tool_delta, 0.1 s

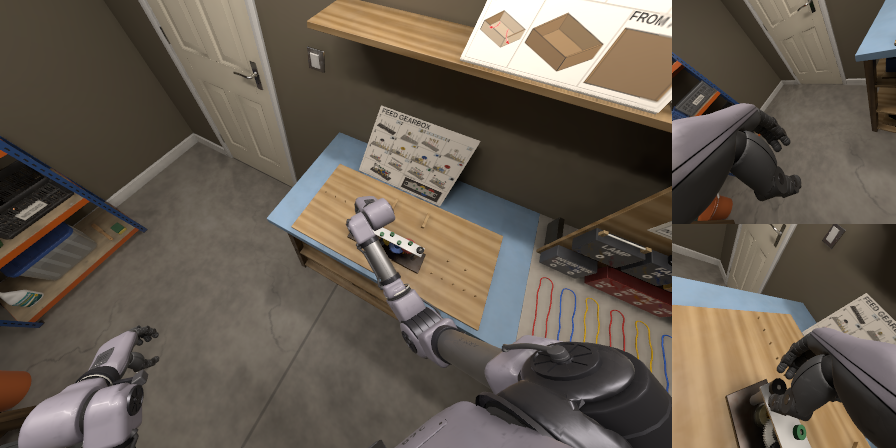R 93 736 418, 0 100 -1, -13 1 99, 31, tips 15 24 125, 23 70 125, 5 70 126, -11 40 66, -27 38 59. L -477 665 -10, 0 100 0, 49 0 -87, 44, tips 15 -18 124, 23 -76 126, 5 -76 125, -13 -76 122, -34 -77 109. Base. Head -29 62. Camera 871, 0 88 47, 100 0 0

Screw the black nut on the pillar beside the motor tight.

R501498499499500443501t500500500i500500500m500500500r500500500l500500499 L500500500500500500501t500501500i500500500r500500500l500500500 E500499
